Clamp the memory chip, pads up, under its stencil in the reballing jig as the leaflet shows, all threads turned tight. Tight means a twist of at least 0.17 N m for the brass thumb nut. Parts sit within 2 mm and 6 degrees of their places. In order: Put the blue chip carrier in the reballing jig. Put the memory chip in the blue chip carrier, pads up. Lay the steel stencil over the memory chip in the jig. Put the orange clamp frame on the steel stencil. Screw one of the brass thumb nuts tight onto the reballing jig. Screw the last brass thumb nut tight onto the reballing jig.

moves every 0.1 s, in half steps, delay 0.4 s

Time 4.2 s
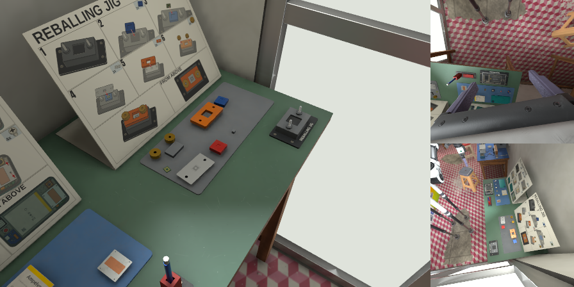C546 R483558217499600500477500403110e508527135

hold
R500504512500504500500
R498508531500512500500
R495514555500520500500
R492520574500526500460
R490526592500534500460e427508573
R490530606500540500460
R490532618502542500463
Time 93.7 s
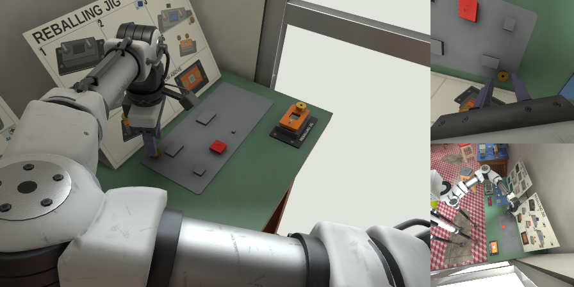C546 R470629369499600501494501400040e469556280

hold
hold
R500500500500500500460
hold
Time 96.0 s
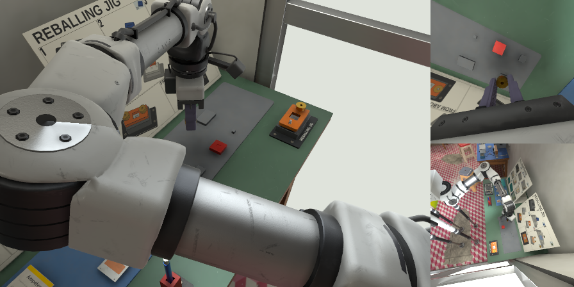C546 R493617375499600501510501401024e471547286

R620500534500486500500e536492584
R615500533500486500500e542494583
R605502530500486500500e543494575
R580518523500488498500
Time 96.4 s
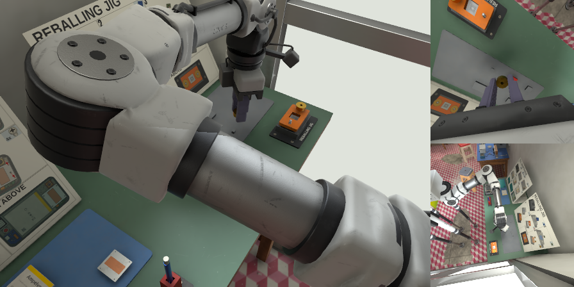C546 R518617382499600501522501402024e476544301

R554532515502490498500
R525538509
R508532503500498500500
R500520500
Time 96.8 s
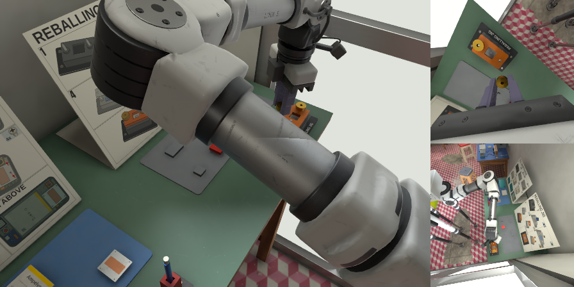C546 R541618389499600500531501405024e485542319

hold
hold
hold
hold
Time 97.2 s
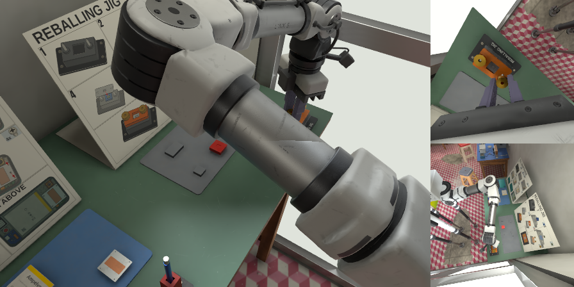C546 R546625390499600500535501406024e487546325

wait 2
R500502500
R502504500
R504506499
R502508500
R500508500
R500508500
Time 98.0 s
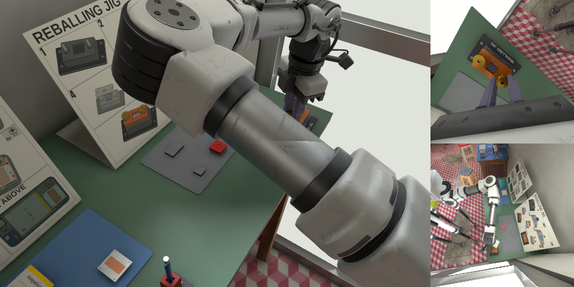C546 R546625390499600500535501406024e487546325

R500508500
R500508500
R500506500
hold
